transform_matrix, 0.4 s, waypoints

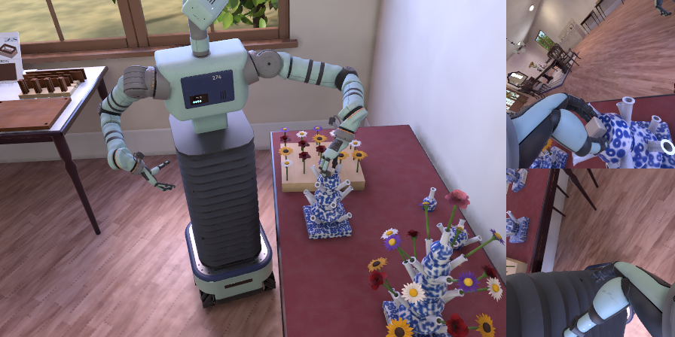R 125 -202 817, -33 92 -23, 54 -2 -84, 81, tips 13 -10 103, 18 89 104, 3 90 105. L 467 319 946, 0 0 -100, -52 85 0, 37, tips 13 -15 104, 20 -63 105, 6 -65 105. Base. Camera 1444 -171 1781, -78 18 -60, 27 96 -6
right matrix: 0.772 0.545 -0.327 0.125 0.400 -0.016 0.917 -0.202 0.494 -0.838 -0.230 0.817; gripper: 0.081; thumb: 0.013 -0.010 0.103; index: 0.018 0.089 0.104; middle: 0.003 0.090 0.105
left matrix: -0.852 -0.524 0.004 0.467 -0.524 0.852 0.000 0.319 -0.003 -0.002 -1.000 0.946; gripper: 0.037; thumb: 0.013 -0.015 0.104; index: 0.020 -0.063 0.105; middle: 0.006 -0.065 0.105
base: 0.000 0.000 0.000

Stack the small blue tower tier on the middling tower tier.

right matrix: 0.772 0.546 -0.327 0.125 0.399 -0.016 0.917 -0.202 0.495 -0.838 -0.230 0.817
left matrix: -0.852 -0.524 0.003 0.468 -0.524 0.852 0.000 0.318 -0.003 -0.002 -1.000 0.948; gripper: 0.036; middle: 0.005 -0.064 0.106
